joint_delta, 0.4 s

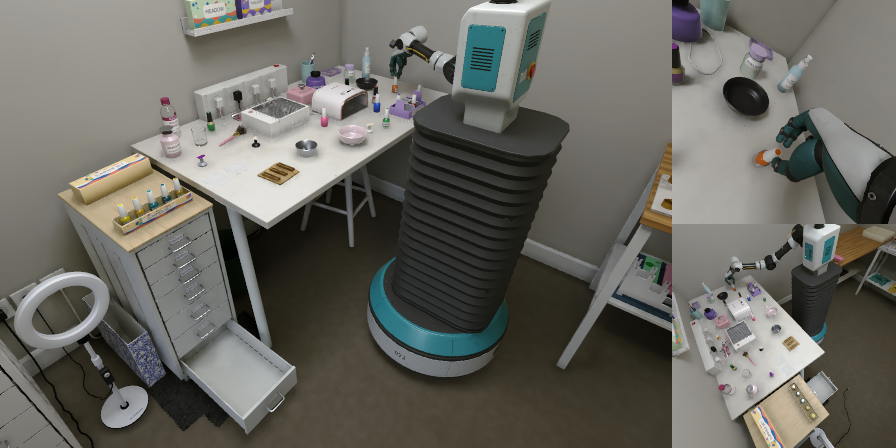R joints 42 31 59 13 -62 17, 606 -548 829, 4 -3 -100, 86 -50 5, 23, tips 15 28 125, 24 66 126, 7 65 125, -10 40 66, -22 40 59. Torso joints 299. Base. Camera -351 1149 1456, 48 -62 -62, -79 -61 1

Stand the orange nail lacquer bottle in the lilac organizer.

R495493479496527500501t500500500i500500500m500500500r500500500l500500500 B500500500
